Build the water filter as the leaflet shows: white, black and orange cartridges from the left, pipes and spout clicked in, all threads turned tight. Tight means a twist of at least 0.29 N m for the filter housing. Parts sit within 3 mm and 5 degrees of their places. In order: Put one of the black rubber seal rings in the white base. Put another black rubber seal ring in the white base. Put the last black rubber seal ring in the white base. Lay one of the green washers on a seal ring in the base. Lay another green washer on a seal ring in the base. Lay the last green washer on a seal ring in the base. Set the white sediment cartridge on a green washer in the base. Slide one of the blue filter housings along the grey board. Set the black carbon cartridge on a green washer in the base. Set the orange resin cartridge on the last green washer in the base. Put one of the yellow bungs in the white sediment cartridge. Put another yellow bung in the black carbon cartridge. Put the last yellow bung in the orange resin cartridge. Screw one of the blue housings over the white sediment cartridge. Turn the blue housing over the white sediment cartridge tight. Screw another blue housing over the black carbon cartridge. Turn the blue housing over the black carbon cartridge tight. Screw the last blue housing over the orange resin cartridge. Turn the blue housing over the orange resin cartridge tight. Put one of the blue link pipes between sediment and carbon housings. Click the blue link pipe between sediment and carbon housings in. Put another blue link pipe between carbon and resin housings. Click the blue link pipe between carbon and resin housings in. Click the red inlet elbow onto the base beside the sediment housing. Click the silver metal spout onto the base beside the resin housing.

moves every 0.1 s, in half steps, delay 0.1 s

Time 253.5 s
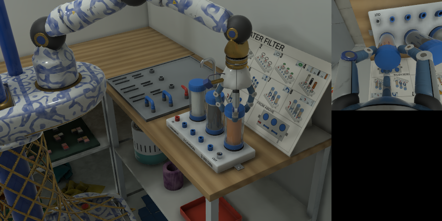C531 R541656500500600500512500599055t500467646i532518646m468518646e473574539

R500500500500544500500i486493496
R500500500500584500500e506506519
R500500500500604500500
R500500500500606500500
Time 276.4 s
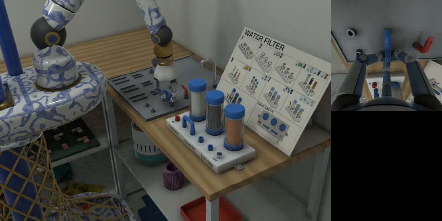C531 R493684575506600503600494498007t500490645i511506646m489506646e453551583

R502476493
R503470470
R506466444
R507472415501500501500
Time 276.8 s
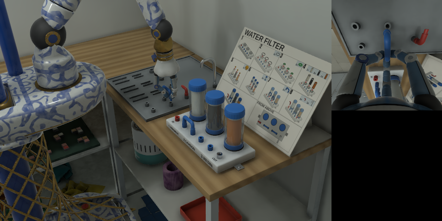C531 R493678571506600503600494498008t500490646i511506646m489506646e449547582

R507480397
R507484389501500501500
R506484387
R509486390500500500500e514504447
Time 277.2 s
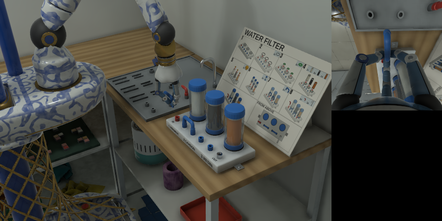C531 R495674549505600505600495498008t500490646i511506646m489506646e451545569

R516484392501500499500e518510451
R530484395e522518453
R542484398500500500500
R551486401t500507496i488495493m512494493
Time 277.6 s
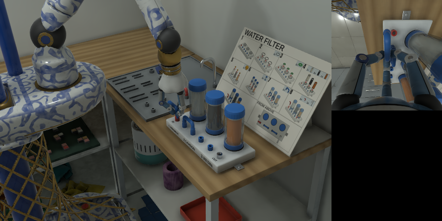C531 R500670526506600506600494498008t500490646i511506646m489506646e454547558

R556486404500500500500
R558486405t500507497i489495494m511495494
R556490407500500500500
R548508422501500499500t500509496i487494493m513493492
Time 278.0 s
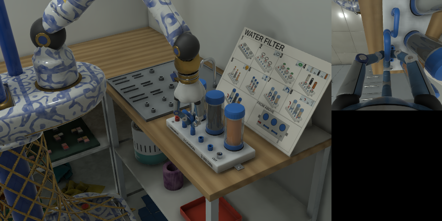C531 R512667505505600506600496498007t500490646i511506646m489506646e461555548

R539524441t500510495i485493492m515492491
R528530472t500510494i485493491m516492490
R520526498
R511514506t500508495i487494492m513493492
